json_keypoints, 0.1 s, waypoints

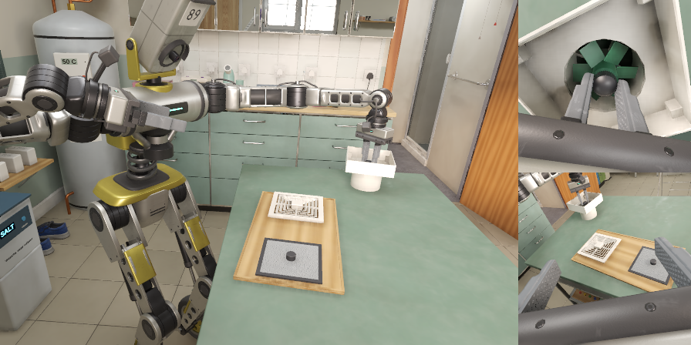R 349 -184 1163, 38 87 -31, 92 -40 0, 110. L 513 499 933, 0 -1 -100, -98 20 0, 27. Base. Camera 897 -595 1334, -57 73 -39, 78 63 4
{"right": {"points": [304.3, -288.3, 1200.3, 289.8, -157.9, 1162.8, 409.2, -209.3, 1163.2]}, "left": {"points": [512.7, 499.7, 1053.0, 489.8, 503.5, 933.0, 535.4, 494.0, 933.1]}, "base": [0.0, 0.0, 0.000]}

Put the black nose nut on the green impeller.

{"right": {"points": [304.3, -288.6, 1200.2, 289.8, -158.2, 1162.7, 409.2, -209.6, 1163.0]}, "left": {"points": [512.6, 499.2, 1049.1, 504.8, 505.1, 929.1, 520.2, 492.3, 929.1]}, "base": [-0.1, 0.0, 0.000]}
